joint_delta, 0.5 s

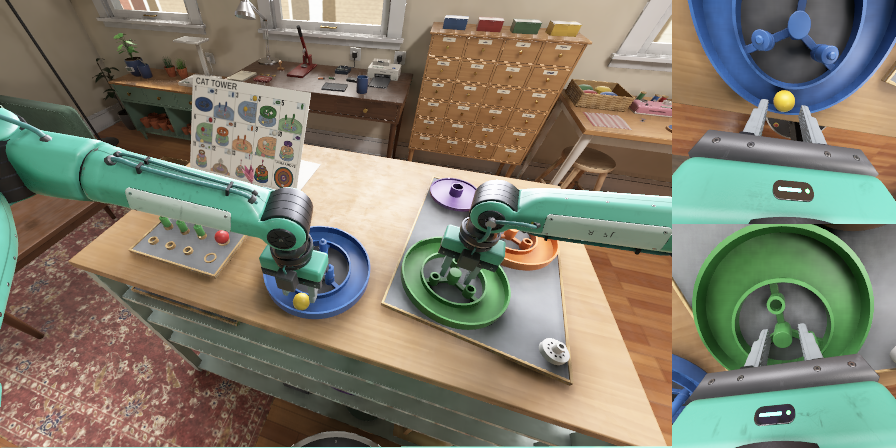R joints 94 58 -109 119 -96 75 -92, 491 -273 34, 1 1 -100, -44 -90 -1, 42. L joints 100 29 -109 124 89 -74 77, 427 72 67, 1 1 -100, -30 -96 -1, 46. Torso joints 626. Base. Camera 136 -1 559, 70 0 -71, 0 -100 0

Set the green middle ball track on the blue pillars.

R498499499499498498500460 L500501500500500500499500 B500500500
